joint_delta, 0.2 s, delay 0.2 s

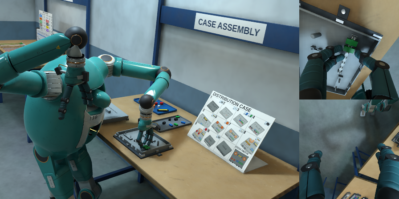R joints 119 110 -70 113 122 -115 -53, 298 -400 381, 1 0 -100, 0 100 0, 126, tips 0 -75 146, 12 74 147, -12 74 147. L joints 89 47 -83 117 -101 81 -13, 374 84 37, 2 4 -100, -22 -98 -4, 25, tips 0 21 145, 12 -23 146, -12 -18 145. Torso joints 468. Base. Camera 856 -1189 780, -33 88 -34, 92 38 9

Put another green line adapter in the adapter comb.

R501499500501501500502500i500500500m500500500 L507581526537538518537505t500503500i500499500m500496501
